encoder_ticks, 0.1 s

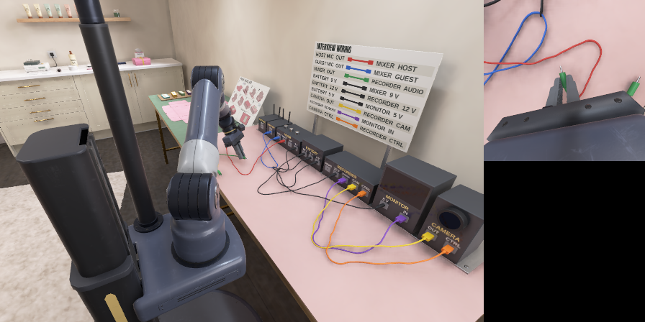R joints -60 60 60 -24 72 123, 404 429 863, 26 -33 -91, -80 -60 -1, 11. Torso joints 494. Base. Camera -44 -482 1429, 38 77 -51, 89 -45 -1
1361,2729,2727,1772,2867,3453,11,494,0,0,2048

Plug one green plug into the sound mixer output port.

1404,2651,2810,1736,2796,3304,1,494,0,0,2048
